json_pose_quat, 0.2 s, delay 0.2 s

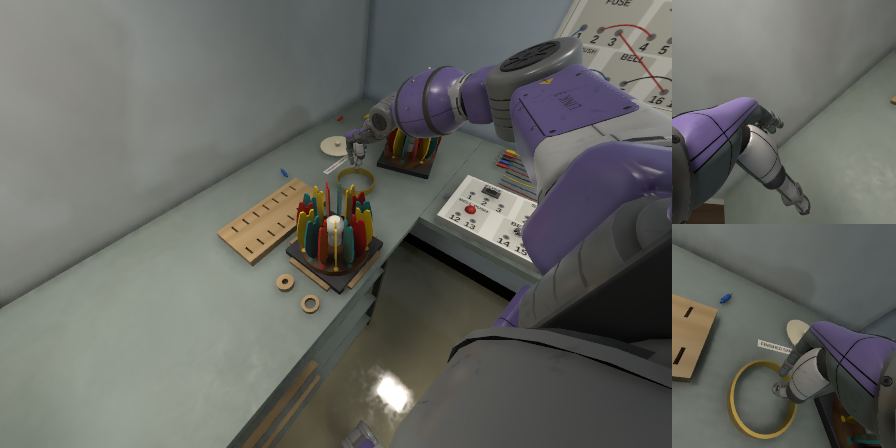R 564 -513 88, 0 0 -100, 97 -23 0, 2, tips 15 34 124, 16 60 125, 6 43 74, -10 40 66. L 448 271 412, 0 0 -100, -100 0 0, 96, tips 15 12 123, 21 -106 124, 4 -106 125, -13 -107 122. Base. Head -41 49. Camera 114 -51 557, 49 -42 -76, -65 -76 0
{"right": {"position": [0.564, -0.513, 0.088], "rotation": [0.001, -0.783, -0.622, -0.001], "gripper": 0.002, "thumb": [0.015, 0.034, 0.124], "index": [0.016, 0.060, 0.125], "middle": [0.006, 0.043, 0.074], "ring": [-0.010, 0.040, 0.066]}, "left": {"position": [0.448, 0.271, 0.412], "rotation": [0.000, -0.707, 0.708, -0.001], "gripper": 0.096, "thumb": [0.015, 0.012, 0.123], "index": [0.021, -0.106, 0.124], "middle": [0.004, -0.106, 0.125], "ring": [-0.013, -0.107, 0.122]}, "base": [0.000, 0.000, 0.000], "head": [-0.711, 0.863]}

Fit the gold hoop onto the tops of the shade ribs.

{"right": {"position": [0.564, -0.512, 0.053], "rotation": [0.000, -0.783, -0.622, -0.002], "thumb": [0.014, 0.034, 0.124], "index": [0.015, 0.060, 0.125]}}
